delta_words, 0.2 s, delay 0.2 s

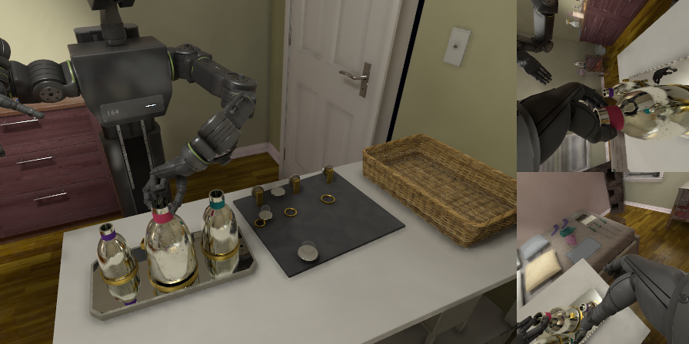R -475 297 605, 77 61 -20, -50 37 -79, 81, tips 13 -10 103, 18 89 104, 3 90 105, -11 90 102, -24 88 86. L -205 458 567, -22 79 -57, 94 0 -35, 35, tips 13 -16 105, 20 -63 105, 5 -63 105, -9 -36 47, -18 -35 43. Base. Camera 673, 0 55 84, 100 0 0

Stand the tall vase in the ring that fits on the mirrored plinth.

R right 0 tipaway 0 L down 3 away 1 close 15t499481496i499510498m500510497r500500500l501501501 B500500500
